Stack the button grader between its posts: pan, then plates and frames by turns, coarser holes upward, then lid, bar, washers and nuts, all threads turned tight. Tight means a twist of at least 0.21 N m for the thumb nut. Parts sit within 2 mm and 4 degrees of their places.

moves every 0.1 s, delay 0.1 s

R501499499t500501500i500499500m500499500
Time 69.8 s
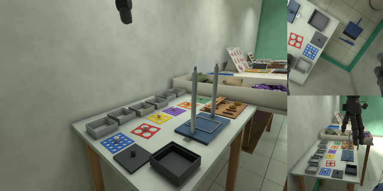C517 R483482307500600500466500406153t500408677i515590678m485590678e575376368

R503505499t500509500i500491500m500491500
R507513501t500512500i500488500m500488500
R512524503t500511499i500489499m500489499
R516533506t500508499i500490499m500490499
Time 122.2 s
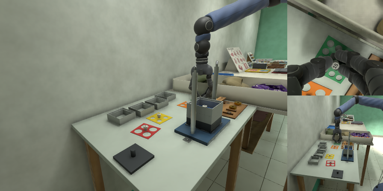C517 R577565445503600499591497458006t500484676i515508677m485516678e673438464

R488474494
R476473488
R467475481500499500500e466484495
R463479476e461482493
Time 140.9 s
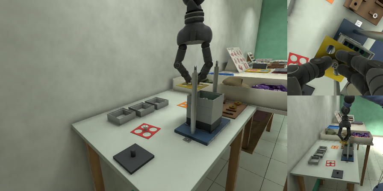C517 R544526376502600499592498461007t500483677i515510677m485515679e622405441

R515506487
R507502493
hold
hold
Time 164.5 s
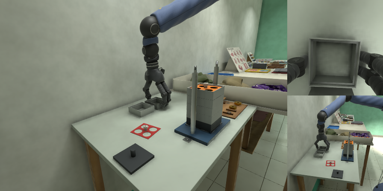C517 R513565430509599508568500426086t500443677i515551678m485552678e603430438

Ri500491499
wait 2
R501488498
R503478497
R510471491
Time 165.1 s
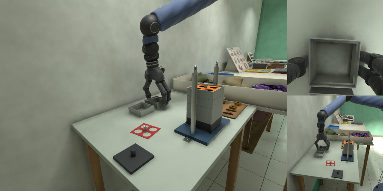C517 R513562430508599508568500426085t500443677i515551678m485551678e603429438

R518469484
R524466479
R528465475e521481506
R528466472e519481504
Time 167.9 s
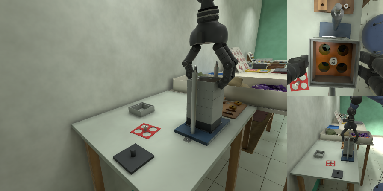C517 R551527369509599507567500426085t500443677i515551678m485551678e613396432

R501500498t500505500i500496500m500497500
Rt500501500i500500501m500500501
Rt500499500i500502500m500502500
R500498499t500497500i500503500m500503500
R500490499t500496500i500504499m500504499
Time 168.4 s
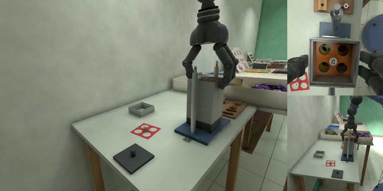C517 R551527369508599508567500426088t500442677i515552678m485552679e613396432

R501482499t500492500i500510500m500509500e507490498
R501479498t500495500m500509500
R501482498i500507500m500507500
R500490499
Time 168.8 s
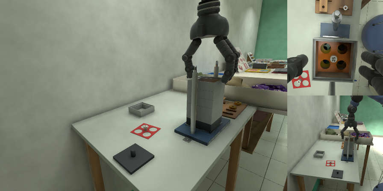C517 R551521369508599507567500426103t500435677i515561678m485560678e616393432

hold
hold
hold
hold
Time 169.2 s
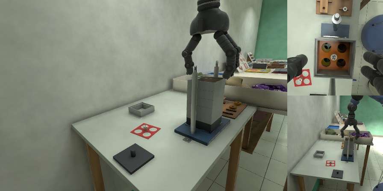C517 R551519369508599507567500426106t500435677i515563678m485563678e617392431

hold
R493492502t500512500i500491500m500492500
R483487508t500516500i500488500m500488500
R470487514t500513500i500488500m500488500
R459491519500498500500t500505500i500488500m500488500e486499491
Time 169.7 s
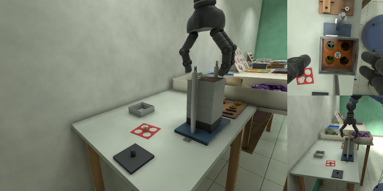C517 R547516371508599507567500426090t500445677i515557678m485557678e616391431

R453496518499492501500i500488500m500488500e481500488
R451502515499487502500t500504500i500488500m500488500e478505489
R453513507498485503500t500511500i500488500m500488500e473512489
R457524499498484503500t500512500i500488500m500488500
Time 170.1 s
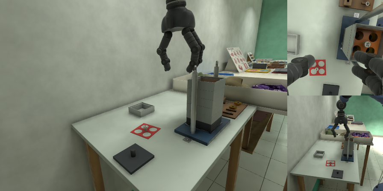C517 R526515378508600506575498434070t500450677i515542678m485543678e608391425

R463534494498484502500t500512500i500488500m500488500
R468540491498484502500t500513500i500494500m500494500
R472545490497484502500t500511500i500495500m500495500e472528492
R475545489497485502500t500506500i500496500m500496500e474531493
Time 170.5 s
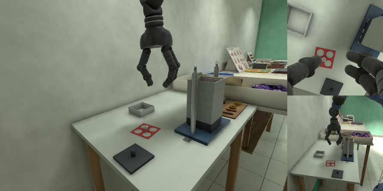C517 R509530376505600503589497454042t500465677i515529678m485530678e595400419

R478544490497486502500t500502499i500498500m500498500e477542500
R481541491498487502500t500505498i500496499m500496499e480542501
R487532494499492502500t500502500i500499500m500499500
R493521494499497501500
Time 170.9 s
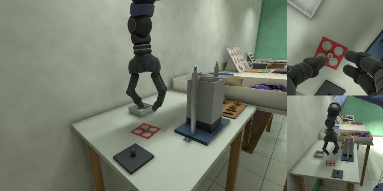C517 R499549372504600500597496474032t500472676i515526678m485526678e584414417

R498509496500499501500t500499501
hold
hold
hold
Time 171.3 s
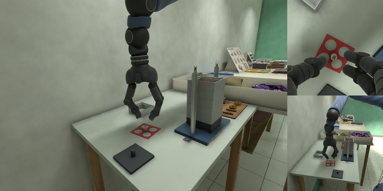C517 R497555371504600500597496477030t500473677i515526678m485526678e581419416

R500505499t500504500i500496500m500496500
R500511499t500505500i500495500m500495500
R500515499t500505500m500495500
R500517499t500505500i500495500m500495500
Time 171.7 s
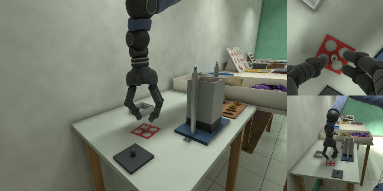C517 R497558371503600499597497477024t500476677i515523678m485523678e581420416

R500515499t500505500i500495500m500495500
R500510499t500505500i500495500m500495500e499516504
R501505499t500505500i500495500m500495500e501516506
R501502499t500505500i500495500m500495500e501514505
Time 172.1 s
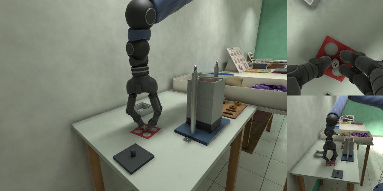C517 R496565371503600499597497477013t500482677i515517678m485517678e580426416

Rt500500499i500495500m500499500e499510502
Rt500499499i500495500m500500499
Ri500495500
Ri500495500
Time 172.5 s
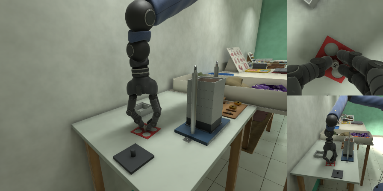C517 R497565371503600499597497477008t500483676i515512678m485516678e580429418

Rt500502499i500499499m500497499
hold
R501497499
R501487499t500502500m500498500
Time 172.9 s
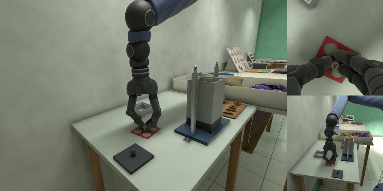C517 R497566371503600499597497477006t500483676i515508677m485516678e580429418

R503475500
R509463503500501500500
R516456507500502500500e520476511
R523454510500503500500e526473514
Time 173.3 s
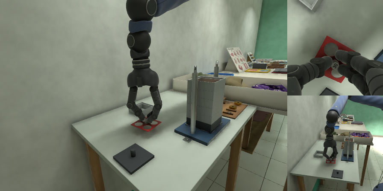C517 R499554373503600499597497476006t500484676i515509677m485516678e586420422

R527454512500504499500
R529455512500504499500
R529456512500504499500
R529456510500504499500e531479513
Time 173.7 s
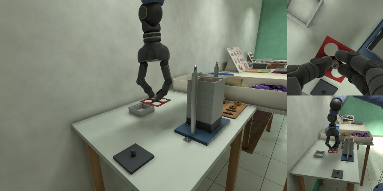C517 R509536378502600499596498471006t500484676i515509677m485516678e597412428

R531456509500504499500e533478512
R534458506500504499500e534481512
R538463501500504499500e534483511
R543475492500504499500e531477505
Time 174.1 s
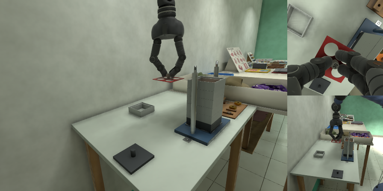C517 R523518383502600499594498465006t500484676i515509677m485516678e613402435

R546489481500503499500e527483505
R544501475e519496507
R538508475e512504507
R528509479
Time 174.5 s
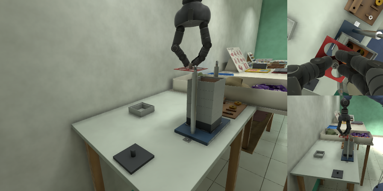C517 R542512377502600499592498461006t500484676i515509677m485516678e626395438

R518507486
R509503492
R503500496
hold
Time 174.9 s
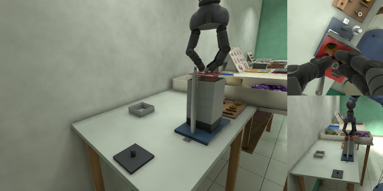C517 R551515372502600499592498461006t500484676i515509677m485516678e628396440

R501499498500500499500
hold
R500500499
R500505499500498500500
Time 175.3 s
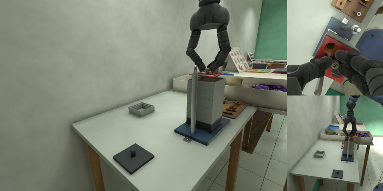C517 R551515371503600499592497461006t500484676i515509677m485516678e627396440

R500511499500497501500
R500512498500498501500
R500509498
R501504498
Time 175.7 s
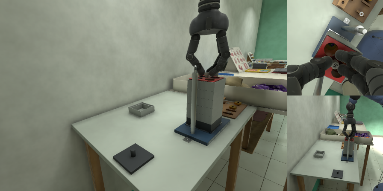C517 R551520371503600499593497464006t500484676i515509677m485516678e626399440

hold
hold
hold
R500499499
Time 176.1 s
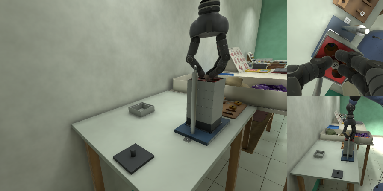C517 R551521371503600499593497464006t500484676i515509677m485516678e626400441

hold
R500499499
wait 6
R501500499
hold
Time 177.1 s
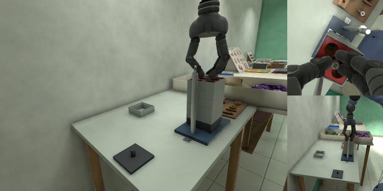C517 R551521371503600499593497464006t500484676i515509677m485516678e625400441

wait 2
Rt500501500
Rt500499500m500499500
Rt500498500i500502500m500502500
R500498498t500497500i500503500m500503500
R500490498t500496500i500505500m500505500e503494499
R500480500t500492500i500512500m500508500
R494477505t500485500i500519501m500515500
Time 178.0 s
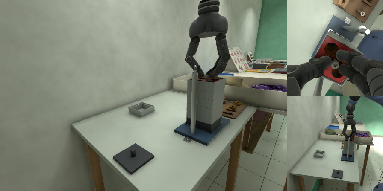C517 R551520371503600499593497464012t500481677i515512677m485519678e626398440

R485481512t500479500i500525501m500521500
R474489521t500475500i500528501m500525500
R466496528t500473500i500528500m500527500e489501495
R463504530502504500500t500474500i500528500m500526500e483503493
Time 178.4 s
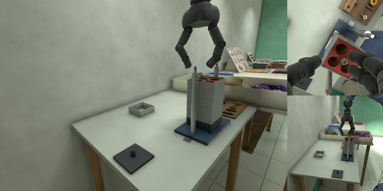C517 R544512377503600499593497464057t500459677i515537678m485540679e626396439

R462510530503508500500m500517499e478507493
R463516528503510500500e474512493
R465521527504511500500e472515493
R467527525504511500500e471518492
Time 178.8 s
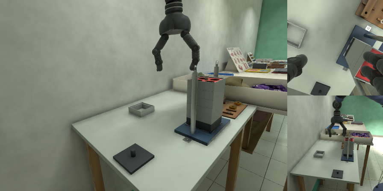C517 R526517390504600500589496455107t500434677i515564679m485564678e617398435

R468531522503511500500e470521492
R469534520503510500500e469524491
R470535519504510500500
R470537519504511500500
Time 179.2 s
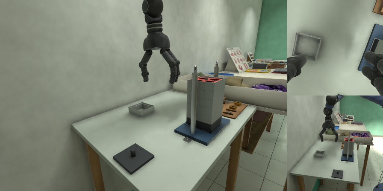C517 R511530400506600503581497441109t500434677i515565678m485565678e604406430

R471537518504511500500
R474535516503509500500
R476532514503508500500
R482524511502505501500e479521489
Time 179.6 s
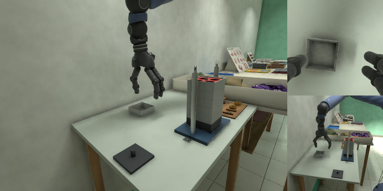C517 R498547408509599506571498430109t500433677i515565678m485565678e590418424

R489516506
R496506502
R500501500
hold
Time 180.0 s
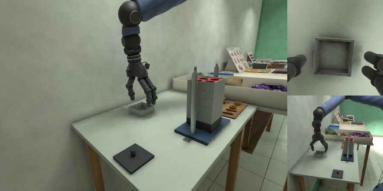C517 R492555412509599507568499427109t500433677i515565678m485565678e585424421

hold
R500505498t500507500i500497500m500495500
R501511497i500496500
R501514498m500494500
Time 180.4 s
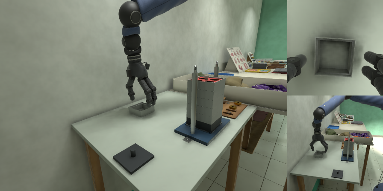C517 R492556412508599507568500427107t500435677i515564678m485564678e585424421

R501515498i500496500m500494500
R501514498i500496500m500494500
R500510499i500496500m500495500
R500505499t500502500i500496500m500495500
